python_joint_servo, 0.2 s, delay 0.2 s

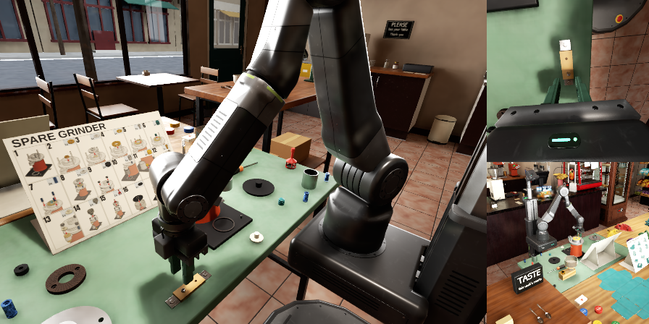R joints -68 41 101 0 38 157, 282 370 66, 0 0 -100, -100 -1 0, 29. Torso joints 407. Base. Camera -53 606 515, 56 -71 -43, -77 -64 5
arm.servo_j([-1.181, 0.714, 1.767, -0.001, 0.662, 2.745])
arm.gripper.move(0.029)
torso.move(0.407)
base.move(0.000, 0.000, 0.000)

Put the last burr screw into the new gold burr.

arm.servo_j([-1.182, 0.742, 1.770, 0.001, 0.630, 2.745])
